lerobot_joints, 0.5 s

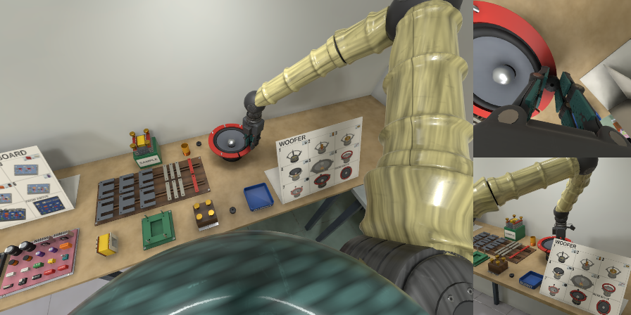R joints 116 39 29 105 -77 -44 -71, 708 -304 133, 0 0 -100, -86 -51 0, 23. Torso joints 782. Base. Head -19 52. Camera 121 -25 843, 58 -20 -79, -33 -94 0
{"j1.pos": 116.1, "j2.pos": 39.2, "j3.pos": 28.9, "j4.pos": 105.0, "j5.pos": -77.0, "j6.pos": -44.0, "j7.pos": -71.2, "grip.pos": 21, "t1.pos": 781.9, "forward.pos": 0.0, "left.pos": 0.0, "turn_left.pos": 0.0, "pan.pos": -19.1, "tilt.pos": 52.0}

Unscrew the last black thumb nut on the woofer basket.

{"j1.pos": 117.0, "j2.pos": 37.7, "j3.pos": 26.9, "j4.pos": 104.9, "j5.pos": -75.4, "j6.pos": -42.3, "j7.pos": -52.1, "grip.pos": 33, "t1.pos": 782.8, "forward.pos": 0.0, "left.pos": 0.0, "turn_left.pos": 0.0, "pan.pos": -19.1, "tilt.pos": 52.0}
